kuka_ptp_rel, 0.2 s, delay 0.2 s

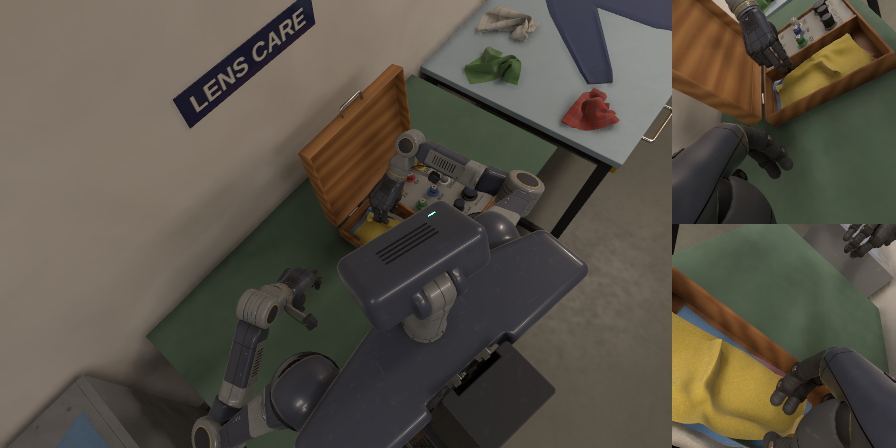R joints 68 64 -84 88 100 -90 -82, 406 -253 83, 0 0 -100, -18 98 0, 22, tips 15 28 124, 24 65 125, 7 65 125, -10 40 66, -21 39 60. L joints 60 53 -77 132 70 -85 -4, 325 88 170, 0 -1 -100, -42 91 0, 52, tips 15 -13 125, 24 -80 125, 6 -80 125, -10 -40 66, -21 -39 59. Torso joints 575. Base. Camera -81 170 1224, 43 -22 -87, -61 -78 -11

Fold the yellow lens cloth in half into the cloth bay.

R: PTP_REL {A1 -0.88, A2 0.31, A3 0.01, A4 -0.76, A5 0.24, A6 0.36, A7 0.00}
L: PTP_REL {A1 0.07, A2 -0.07, A3 -0.12, A4 0.00, A5 -0.08, A6 0.04, A7 -0.06}
L: GRIP(52.0)
